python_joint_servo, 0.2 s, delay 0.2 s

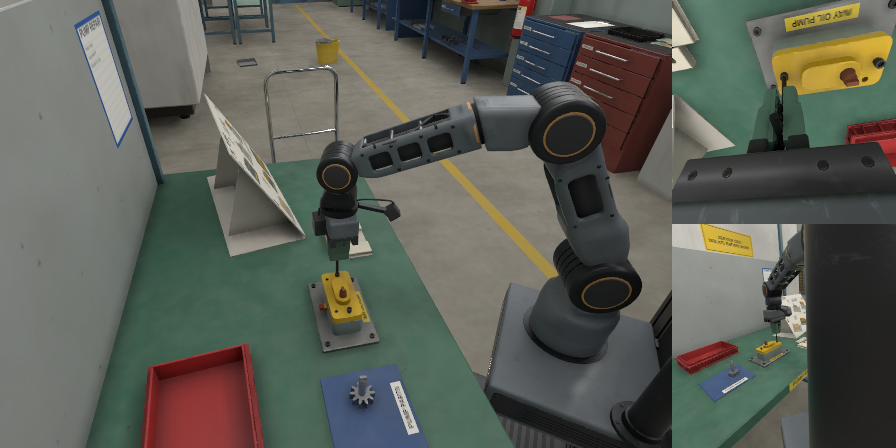R joints -18 21 91 0 67 160, 509 148 121, 1 0 -100, -62 78 0, 4. Torso joints 381. Base. Camera 241 696 633, 36 -72 -59, -90 -44 -1
arm.servo_j([-0.319, 0.368, 1.594, -0.001, 1.170, 2.786])
arm.gripper.move(0.004)
torso.move(0.381)
base.move(0.000, 0.000, 0.000)

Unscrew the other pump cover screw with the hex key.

arm.servo_j([-0.320, 0.372, 1.595, -0.006, 1.167, 2.471])
arm.gripper.move(0.000)
